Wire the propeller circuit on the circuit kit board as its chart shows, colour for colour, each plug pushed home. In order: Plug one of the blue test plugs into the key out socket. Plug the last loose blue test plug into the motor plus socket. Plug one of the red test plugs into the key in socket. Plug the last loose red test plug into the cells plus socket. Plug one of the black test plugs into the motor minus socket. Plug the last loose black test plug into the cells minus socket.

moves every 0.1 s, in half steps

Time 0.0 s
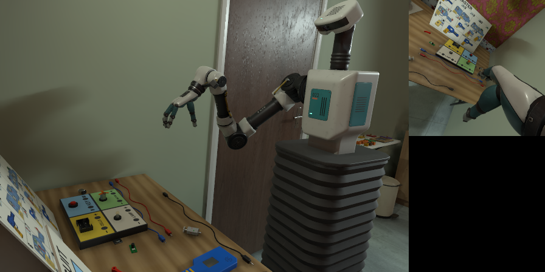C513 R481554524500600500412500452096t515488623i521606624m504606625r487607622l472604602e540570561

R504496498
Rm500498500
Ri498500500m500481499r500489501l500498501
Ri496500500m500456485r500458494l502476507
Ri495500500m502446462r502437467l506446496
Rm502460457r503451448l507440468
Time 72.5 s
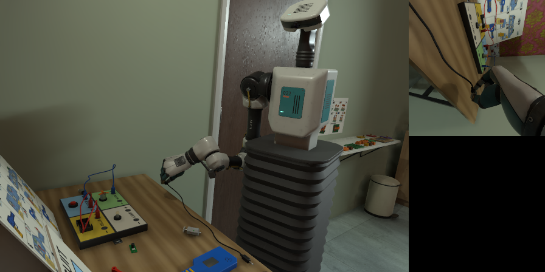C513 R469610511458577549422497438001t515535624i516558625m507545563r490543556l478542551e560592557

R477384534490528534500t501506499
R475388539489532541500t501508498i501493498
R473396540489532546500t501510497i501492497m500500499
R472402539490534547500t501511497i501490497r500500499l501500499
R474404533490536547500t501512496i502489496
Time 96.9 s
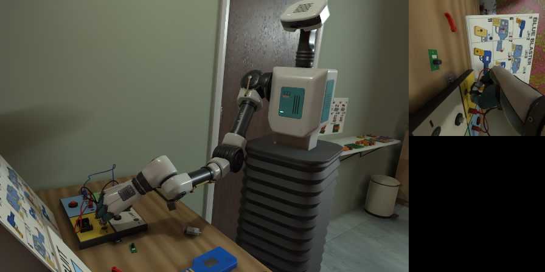C513 R433613437441575529450494414002t515532625i517555626m507545565r490543557l478542552e528579500

R503504501
R503502501
Rt501509498i501490497l500499500
Rt501511497i501489496
Rt501512497i501487496m500500499r500500499l500500499
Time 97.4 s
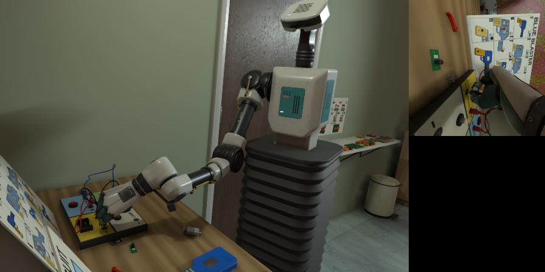C513 R433614437441575529450494414002t515533625i516555626m507545565r490543557l478541552e528579500

Rt502514496i503485495
R503500501t503521493i504478491
R502502504t504528489i506470486
R503506505502500499500t504528488i505470485m500500499
R503508505
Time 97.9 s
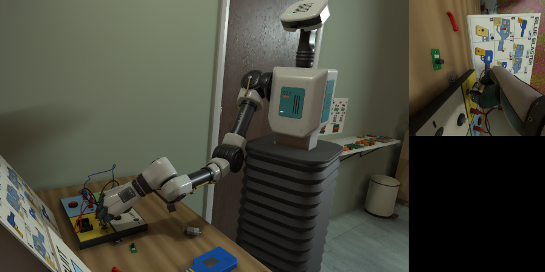C513 R433614437441575529450494414001t514534624i516554626m507545564r490543557l478541551e528579501

R503508505t504528488i506470485
R504510504
R504514504
R503516505
R503518505
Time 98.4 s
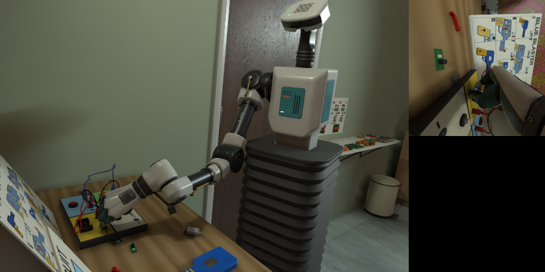C513 R434616437441575529450494413000t514535624i516555626m507545563r490543557l478541551e528579501

R503520505
R503520505
R503522505
R501524506
R501528506
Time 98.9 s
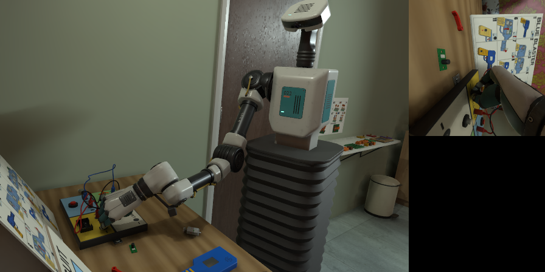C513 R434617437440575529450494413000t512535624i516555627m507545563r490543557l478541551e528579501

R499498498500500500500
hold
hold
hold
hold
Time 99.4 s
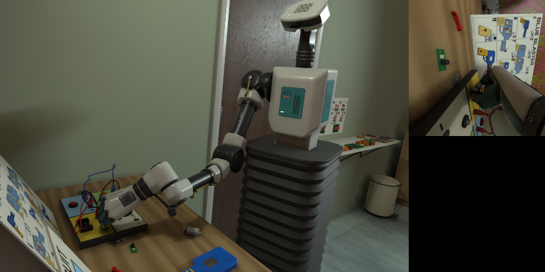C513 R434617437440575529450494414000t512534624i516554626m507545563r490543557l478541551e528579501

hold
R500498500t505527490i505472487
R500496500t504516495i503484493m500499504r500500502l501500501
R500494500t503501499i500503498m500500506r500498507l501499503
R502494499t502493500i498512499m500498508r500498505l500498505
R507484496t502492500i498513499r500499503l500499504
R516472492t502493500m500499504r500500502
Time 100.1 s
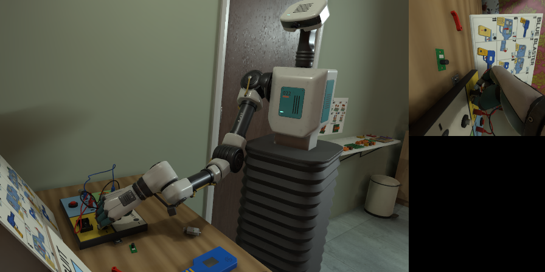C513 R434616436441575529450494414010t514529624i515564625m507543571r490541562l478540556e528579501

R526450489t501497500i500503500l501500502
R529428490500502500500t500500501m499501502r500500502
R515406499497508495500t500501500r500500502l500500502
R503394514495514489500
R492402547496522491500t500501500r500500501l500500501
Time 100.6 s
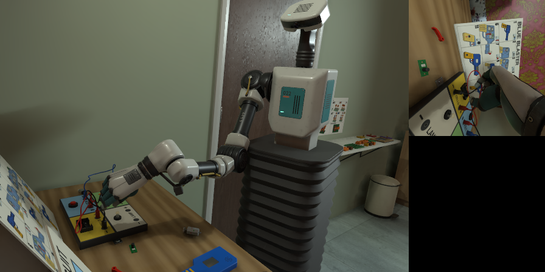C513 R438600435443577530447494415014t515526624i515568625m506543574r490541565l478540558e530577497

R492418578500526496500
R498428595503528501500r500499501
R506436600504528504500
R501444605504528504500
R496452607506528504500
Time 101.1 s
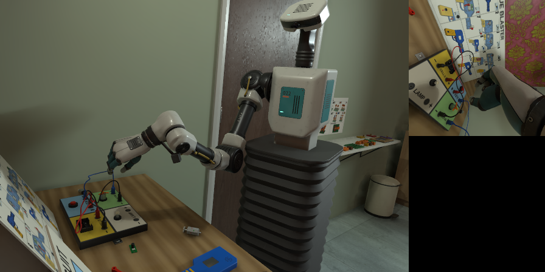C513 R437580459453577542428494431013t515527625i515568625m506543574r490540566l478540559e527580503

R489460606506526504500
R489468599504522504500
R492476578504514503500
R495482556
R498488528
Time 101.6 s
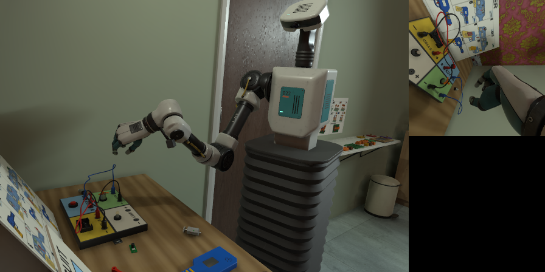C513 R434573482458575551419494442013t515527625i515568625m506543574r490540566l478540559e520582515

hold
hold
hold
hold
hold
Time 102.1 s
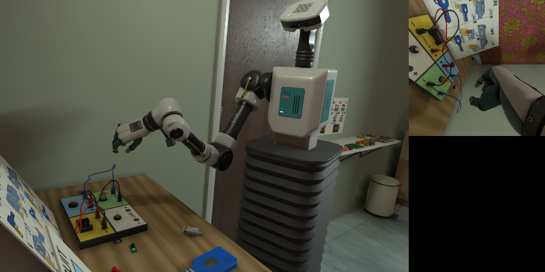C513 R433573483458575552418495442013t515527625i515568625m506543574r490540566l478540559e519582515

hold
hold
hold
hold
hold
